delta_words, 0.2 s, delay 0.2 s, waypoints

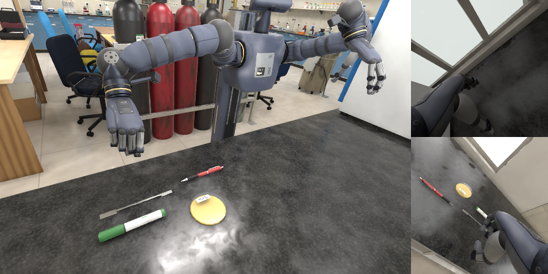R -160 327 428, -8 100 -6, 55 -1 -84, 12, tips 18 28 107, 18 66 108, 6 44 75, -10 41 66, -21 39 60. L 492 166 657, 0 100 0, -52 0 85, 96, tips 15 12 123, 21 -106 124, 4 -106 125, -13 -107 122, -28 -104 102. Camera 409, 5 53 85, 100 -9 0

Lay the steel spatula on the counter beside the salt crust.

R right 30 down 30 near 70 tipaway 0 close 2t500502500i500496500m501500500r500499500l500500499 L near 1
